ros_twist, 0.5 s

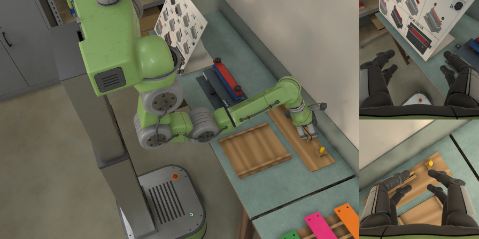R 610 -273 964, 45 -19 -87, -50 -87 -7, 37, tips 18 -27 146, 18 26 147, -18 26 147, -18 -26 146. L 254 306 956, 51 61 -62, 77 -64 0, 101, tips 18 59 146, 18 -58 147, -18 -58 146, -18 59 147. Base. Camera -43 -822 1999, 16 60 -78, 93 -36 -8

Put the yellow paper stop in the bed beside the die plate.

right_twist: {linear: {x: 0.038, y: -0.095, z: -0.032}, angular: {x: -0.15, y: -0.05, z: 0.44}}
right_gripper: {position: 0.037}
right_thumb: {thumb_x: 0.000, thumb_y: 0.000, thumb_z: 0.000}
right_index: {index_x: 0.000, index_y: 0.000, index_z: 0.000}
right_middle: {middle_x: 0.000, middle_y: 0.000, middle_z: 0.000}
right_ring: {ring_x: 0.000, ring_y: 0.000, ring_z: 0.000}
left_twist: {linear: {x: 0.000, y: -0.001, z: 0.000}, angular: {x: 0.00, y: 0.00, z: 0.00}}
left_gripper: {position: 0.101}
left_thumb: {thumb_x: 0.000, thumb_y: 0.000, thumb_z: 0.000}
left_index: {index_x: 0.000, index_y: 0.000, index_z: 0.000}
left_middle: {middle_x: 0.000, middle_y: 0.000, middle_z: 0.000}
left_ring: {ring_x: 0.000, ring_y: 0.000, ring_z: 0.000}
cmd_vel: {linear: {x: 0.000, y: 0.000}, angular: {z: 0.000}}
